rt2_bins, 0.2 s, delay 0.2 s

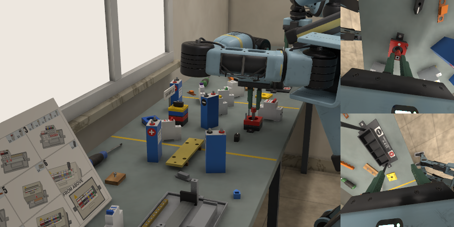R 393 -411 1062, 0 1 -100, -100 0 0, 73. L 331 83 945, 2 -3 -100, 97 26 1, 16. Base. Camera -374 1483 1470, 58 -75 -34, -80 -60 -2

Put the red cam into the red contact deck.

0 128 128 128 128 128 128 86 128 127 127 127 127 128 252 128 128 128
